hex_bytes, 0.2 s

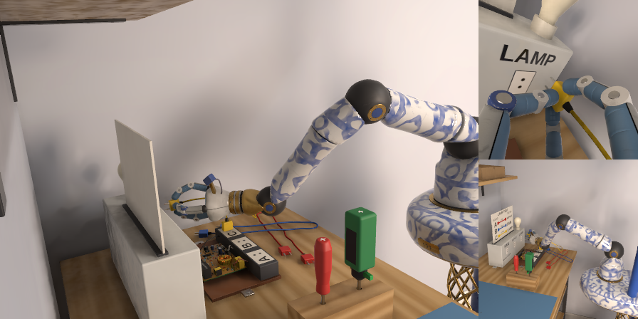R -187 386 1013, -97 7 23, 23 2 97, 14, tips 0 -8 140, 19 3 145, -19 3 144. Base. Camera 520, -2 26 97, 100 6 0

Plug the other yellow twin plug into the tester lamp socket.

7307A081B7FB886810FFF8008008007FF8027F480D8007F3800800800
